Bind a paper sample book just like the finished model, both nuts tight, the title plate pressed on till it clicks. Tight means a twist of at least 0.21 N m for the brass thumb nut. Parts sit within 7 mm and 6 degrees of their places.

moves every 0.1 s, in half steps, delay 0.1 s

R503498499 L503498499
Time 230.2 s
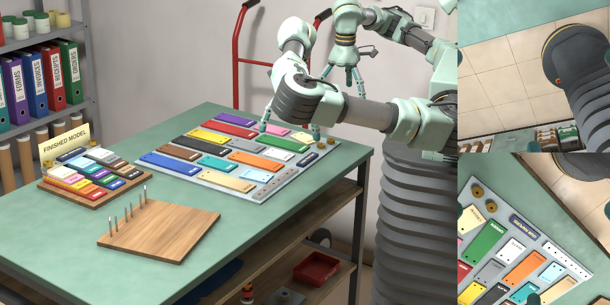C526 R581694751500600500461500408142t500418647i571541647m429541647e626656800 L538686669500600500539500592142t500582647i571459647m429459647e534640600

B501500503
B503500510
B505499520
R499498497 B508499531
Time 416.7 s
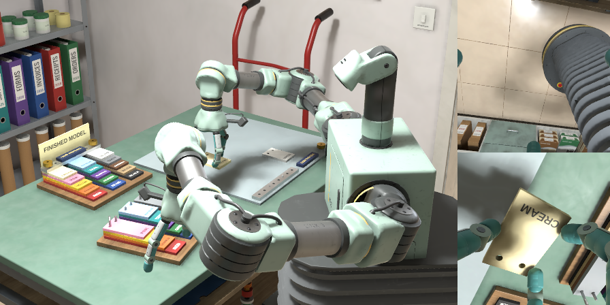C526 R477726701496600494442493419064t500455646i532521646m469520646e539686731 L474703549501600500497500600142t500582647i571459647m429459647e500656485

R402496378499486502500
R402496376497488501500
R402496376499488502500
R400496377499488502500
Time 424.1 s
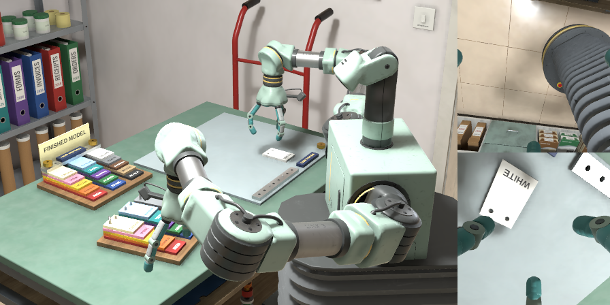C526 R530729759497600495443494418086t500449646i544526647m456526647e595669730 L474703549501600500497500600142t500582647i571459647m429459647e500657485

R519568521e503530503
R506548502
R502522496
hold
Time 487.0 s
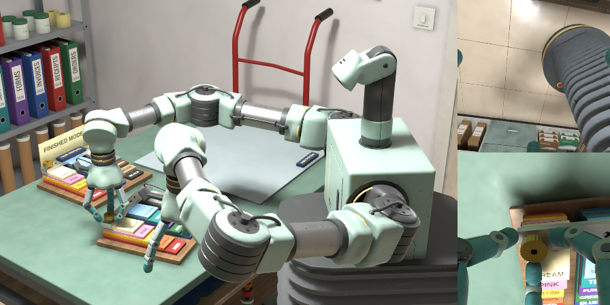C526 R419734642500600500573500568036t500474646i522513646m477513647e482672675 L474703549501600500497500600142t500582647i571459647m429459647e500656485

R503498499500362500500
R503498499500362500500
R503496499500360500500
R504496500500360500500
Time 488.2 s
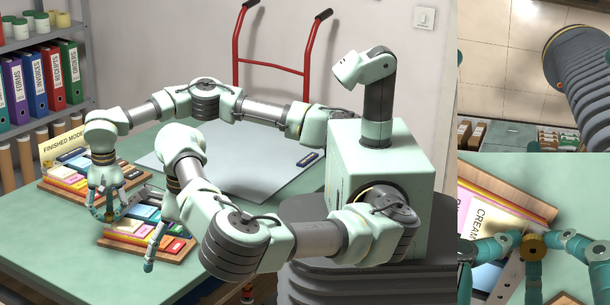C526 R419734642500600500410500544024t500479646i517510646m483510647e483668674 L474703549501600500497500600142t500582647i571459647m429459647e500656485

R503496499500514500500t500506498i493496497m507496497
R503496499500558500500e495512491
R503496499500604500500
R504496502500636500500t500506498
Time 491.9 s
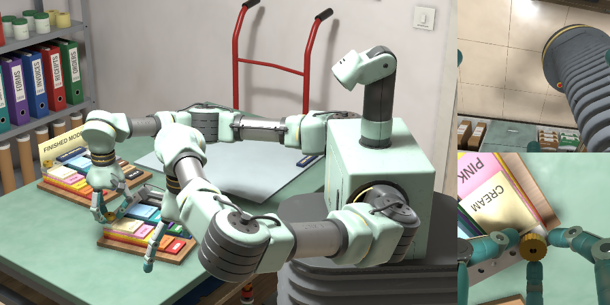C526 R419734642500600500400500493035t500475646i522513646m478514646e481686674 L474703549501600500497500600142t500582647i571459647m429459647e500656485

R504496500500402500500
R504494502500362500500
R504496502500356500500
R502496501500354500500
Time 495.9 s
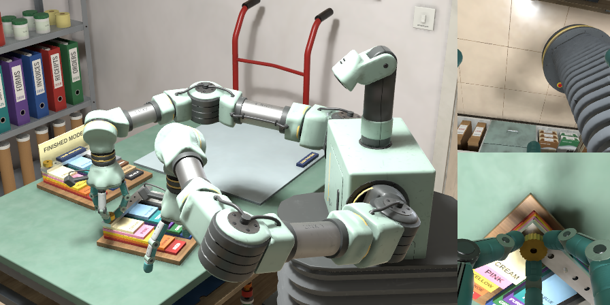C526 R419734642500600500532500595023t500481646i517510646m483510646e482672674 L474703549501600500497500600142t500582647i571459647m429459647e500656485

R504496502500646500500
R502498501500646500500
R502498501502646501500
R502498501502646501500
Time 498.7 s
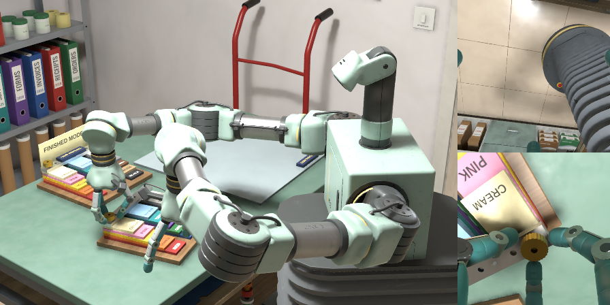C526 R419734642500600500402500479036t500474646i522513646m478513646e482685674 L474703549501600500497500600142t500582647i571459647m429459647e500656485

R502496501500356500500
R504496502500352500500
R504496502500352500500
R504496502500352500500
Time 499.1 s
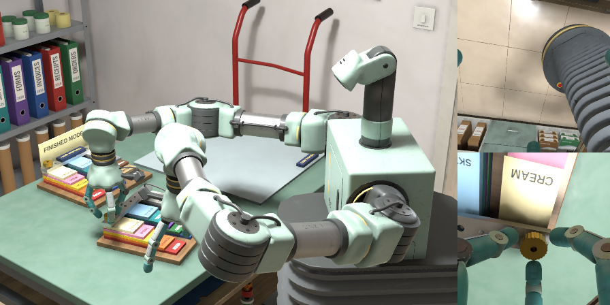C526 R419734642500600500453500412036t500474646i523513646m478513646e482681675 L474703549501600500497500600142t500582647i571459647m429459647e500656485

R503496499500354500500
R503498499500354500500
R503498499500352500500
R503498499500352500500
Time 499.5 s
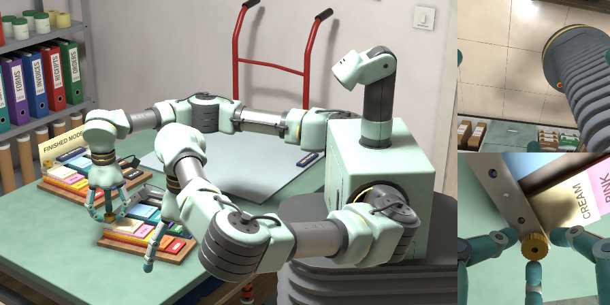C526 R419734642500600500538500408036t500474646i523513646m478513646e482677675 L474703549501600500497500600142t500582647i571459647m429459647e500656485

R503496499500352500500
R504496500499354502500
R504496502499352502500
R504496502500354500500
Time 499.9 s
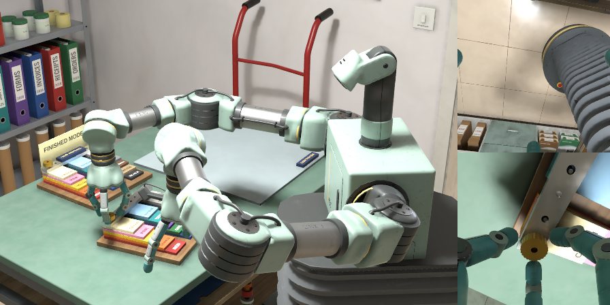C526 R419734642500600500596500472036t500474646i523513646m478513646e482674675 L474703549501600500497500600142t500582647i571459647m429459647e500656485

R502498501500352500500
R503498499500354500500
R503498499499352502500
R504496500500352500500
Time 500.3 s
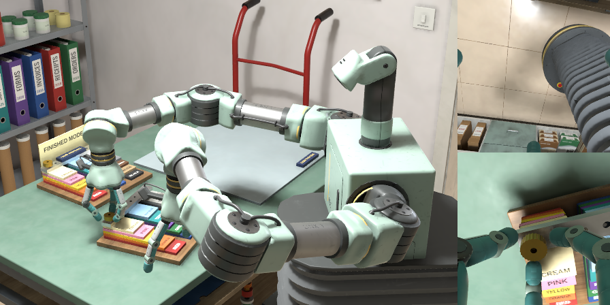C526 R419734642500600500582500557036t500474646i523513646m478513646e482672674 L474703549501600500497500600142t500582647i571459647m429459647e500656485

R504496502500352500500
R504496502500354500500e496500490
R502498501499354502500
R504498500500352500500
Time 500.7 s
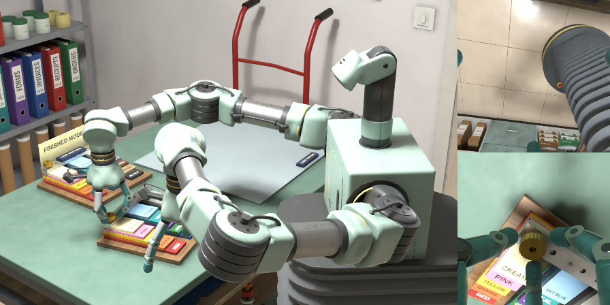C526 R419734642500600500508500600036t500474646i523513646m478513646e482670674 L474703549501600500497500600142t500582647i571459647m429459647e500656485

R504498500500352500500t500504500i497498500m503498500
R504496500500352500500t500511500i490494500m510494500
R503498499500362500500t500511500
R502496501500402500500t500503499i496498499m504498499
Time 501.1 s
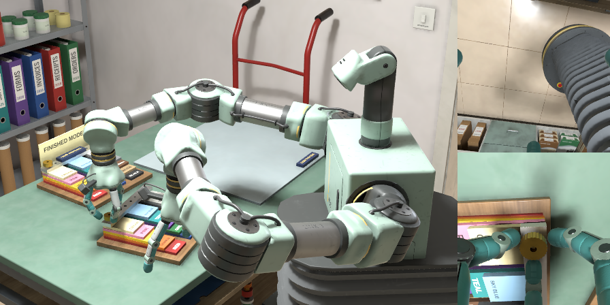C526 R419734642500600500427500568025t500480647i518511647m482510647e482668674 L474703549501600500497500600142t500582647i571459647m429459647e500656485

R502498501500450500500t500507495i491494494m509495494
Rt500513492i484490489m517491489
Rt500515492i482489488m519490488
Ri484490490m518491490
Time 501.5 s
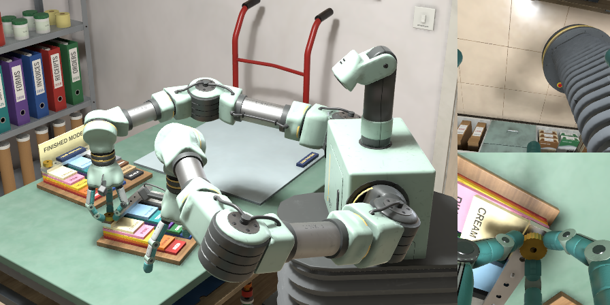C526 R419734642500600500409500542022t500480646i516509645m484508646e482668673 L474703549501600500497500600142t500582647i571459647m429459647e500656485

R504494502500508500500
R504494502500548500500
R504494502500596500500
R504496500499632502500
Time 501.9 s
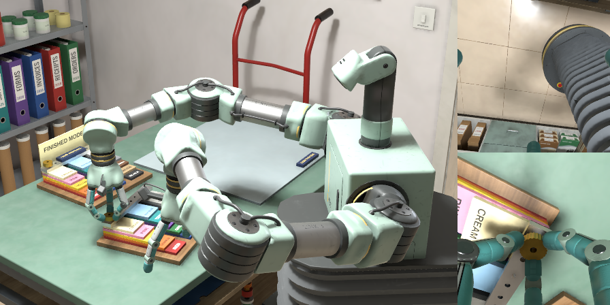C526 R419734642500600500416500554022t500481646i517509645m484509645e482669674 L474703549501600500497500600142t500582647i571459647m429459647e500656485

R503496499501644503500
R503496499500646500500
R502496501500646500500
R502496501500646500500i483491490m516489490
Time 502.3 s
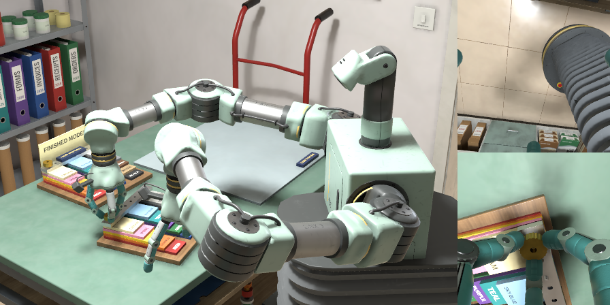C526 R419734642500600500486500599021t500481645i517508645m485509645e482670674 L474703549501600500497500600142t500582647i571459647m429459647e500656485

R502496501500646500500e494520493
R502496501500646500500
R502496501500646500500
R502496501502646501500
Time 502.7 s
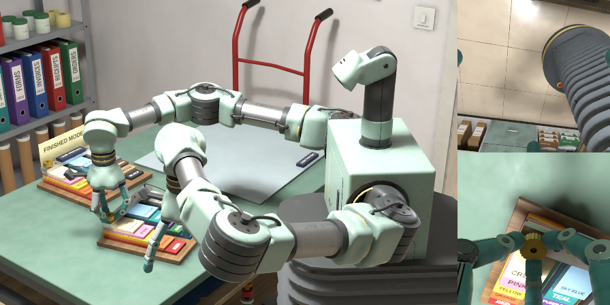C526 R419734642500600500567500574021t500481645i516509645m484509646e482673675 L474703549501600500497500600142t500582647i571459647m429459647e500656485

R502496501502646501500
R502496501502646501500
R502496501499646502500
R504496502499646502500
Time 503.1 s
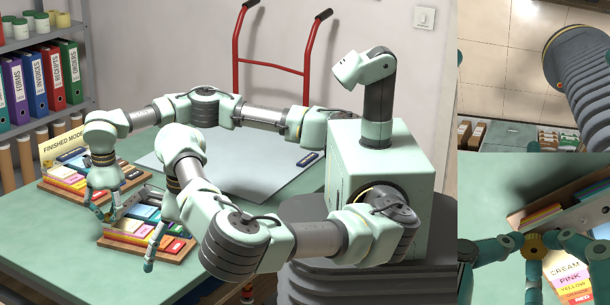C526 R419734642500600500600500495021t500481645i517509645m484509645e482674675 L474703549501600500497500600142t500582647i571459647m429459647e500656485

R504496502500646500500
R504496502500646500500i482491490m515488490
R504496502500648500500e497524492
R504496502500646500500
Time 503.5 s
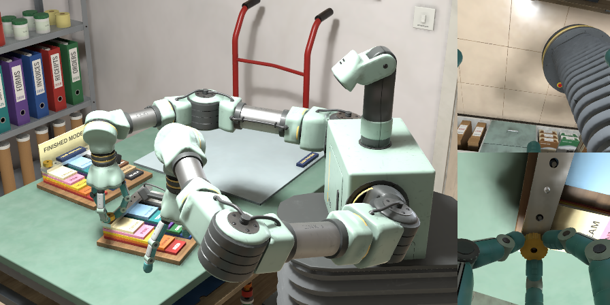C526 R419734642500600500560500420021t500481645i517509645m485510645e482677675 L474703549501600500497500600142t500582647i571459647m429459647e500656485

R504496502500646500500
R504496502500646500500
R504496502500646500500
R504496502500646500500i481492490m514486490
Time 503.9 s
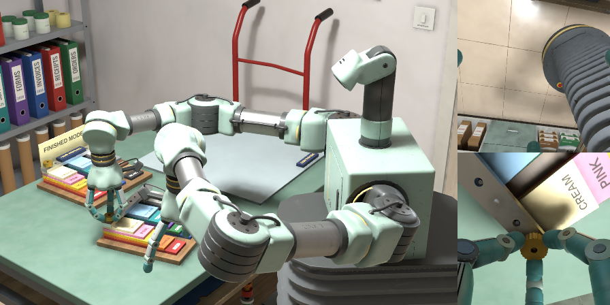C526 R419734642500600500476500403021t500481645i517508645m485510645e482681675 L474703549501600500497500600142t500582647i571459647m429459647e500656485

R504496502500646500500
R504496500500648500500
R504496500500640500500
R504496500500598500500i480494490m513485490
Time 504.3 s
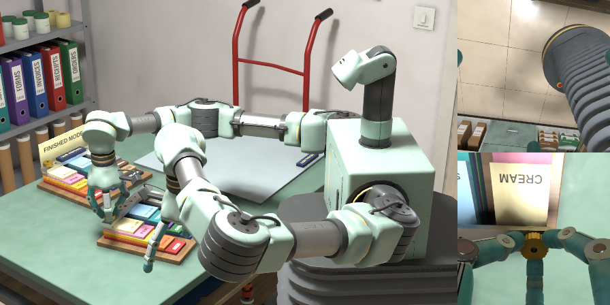C526 R419735642500600500410500456021t500481645i518508645m485510645e482684674 L474703549501600500497500600142t500582647i571459647m429459647e500656485

R504496500500550500500
hold
hold
hold
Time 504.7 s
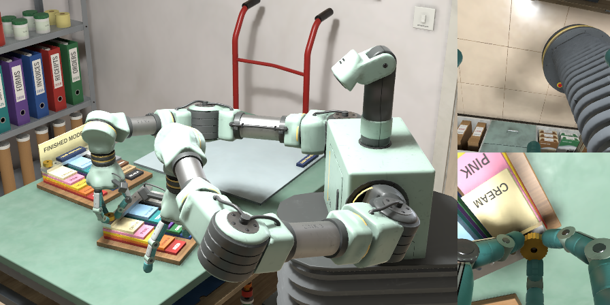C526 R419735642500600500401500487022t500481645i518508645m485510645e482684674 L474703549501600500497500600142t500582647i571459647m429459647e500656485

Rt500507497i489498496m507492496
Rt500499500i499500500m501500500
Rt500498500i501501500m499501500
Rt500497500i502501500m498501500
Rt500497500i503502500m497500500
hold
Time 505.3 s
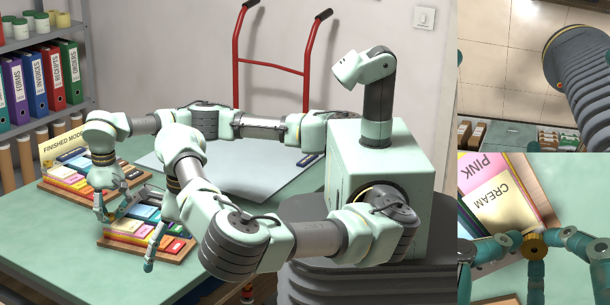C526 R419734642500600500401500487027t500478645i520509646m483513646e482684674 L474703549501600500497500600142t500582647i571459647m429459647e500656485

hold
Rt500499500i501502500m497501500
R504482502t500498501i501502500m497501500
R507456505499498502500t500498501i501502500m497501500
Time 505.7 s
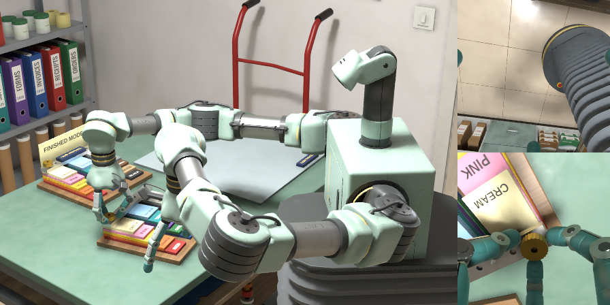C526 R419734642500600500401500487033t500476646i522511646m480513646e482684674 L474703549501600500497500600142t500582647i571459647m429459647e500656485

R528440525499488502500t500498501
R565450556500470500500i500502500m498500500
R598474587500456500500
R615490603500446500500
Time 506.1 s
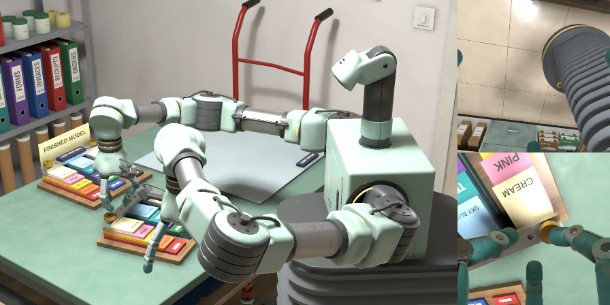C526 R427726650499600500404499473036t500474647i523513646m477513646e487680687 L474703549501600500497500600142t500582647i571459647m429459647e500656485

R620496607500444500500t500499500i501500501
R620498607501442498500
R621498605499444497500i501500500
R621498605499444497500
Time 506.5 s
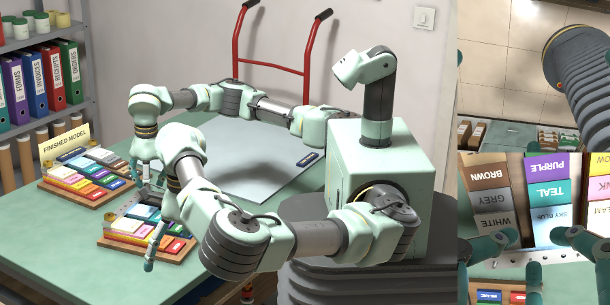C526 R448726669499600500418499443038t500473647i524513647m477513646e504680710 L474703549501600500497500600142t500582647i571459647m429459647e500656485

R621498605499444497500
R621498605501442498500
R621498605501442498500t500499500m499501501
R621498605501442498500
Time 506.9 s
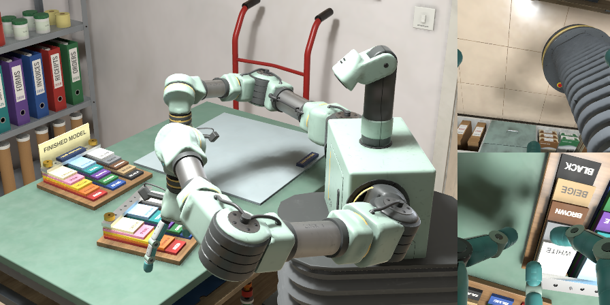C526 R469726687499600500442499418038t500473647i524513646m477513646e527679726 L474703549501600500497500600142t500582647i571459647m429459647e499656485

R619496604501444498500
R619496604501444498500
R619498603501444498500
R619498603501444498500
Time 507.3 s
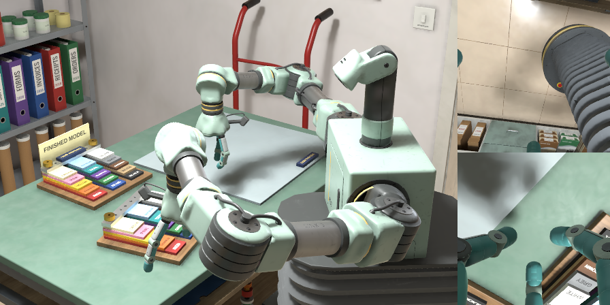C526 R489726706500600499473499404039t500472647i524513646m476514647e553680734 L474703549501600500497500600142t500582647i571459647m429459647e499656485

R619498604502444501500
R619496604502444501500
R619496604503442499500
R619496604501442498500
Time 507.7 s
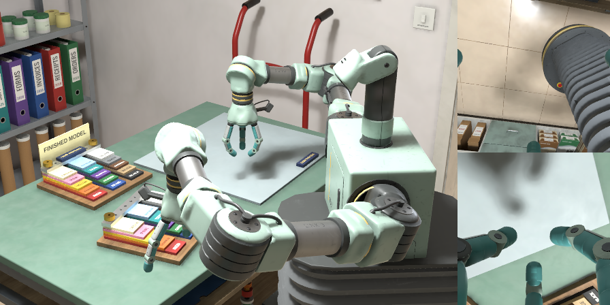C526 R510726724499600500507500400039t500472647i524513646m476514647e579681735 L474703549501600500497500600142t500582647i571459647m429459647e499656485

R619498604501442498500e619488476
R619498604500442500500
R619496603502442501500t500499500i501501500m499500500
R619496604502442501500
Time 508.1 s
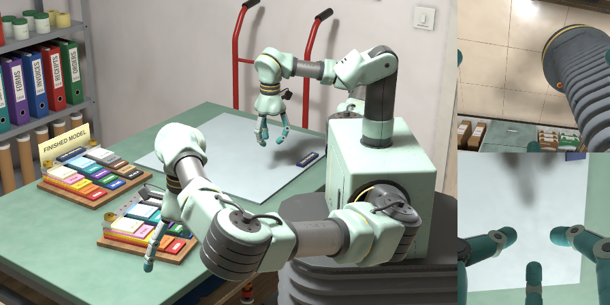C526 R531726743500600499540499409040t500472647i524514646m476514647e600677730 L474703549501600500497500600142t500582647i571459647m429459647e499657485

R619496604503444499500e570472469
R619496604503444499500
R619496604501444498500
R619496604500442500500
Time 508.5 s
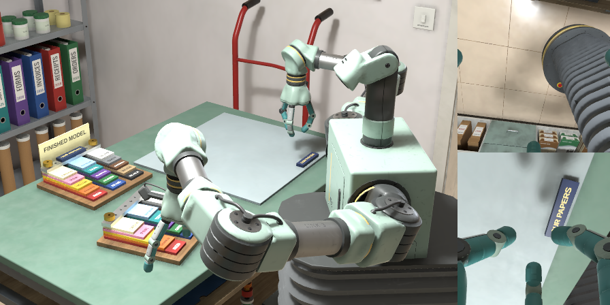C526 R552726762500600500568500427041t500471647i525514647m475514647e611672724 L474703549501600500497500600142t500582647i571459647m429459647e499657485

R619498603500442500500e516474487
R619498603502442501500e504482495
R610508594502448501500e496496500
R591530578503456499500
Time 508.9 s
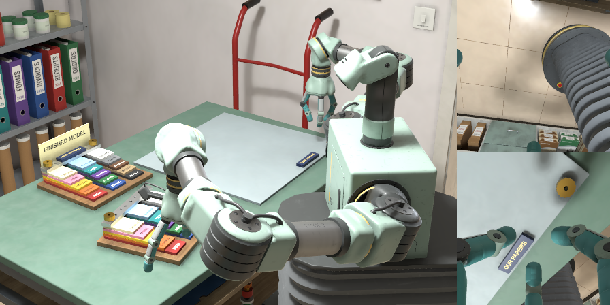C526 R572726780500600499589500454041t500471647i525514647m475514647e613668723 L474703549501600500497500600142t500582647i571459647m429459647e499657485

R561552552503470499500
R530566526
R509556508502494501500
R503534499
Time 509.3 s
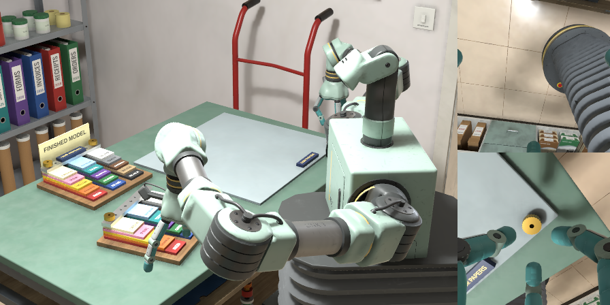C526 R580737787500600500594500466041t500471647i525514647m475514647e611673724 L474703549501600500497500600142t500582647i571459647m429459647e499657485

hold
hold
R501496498
hold
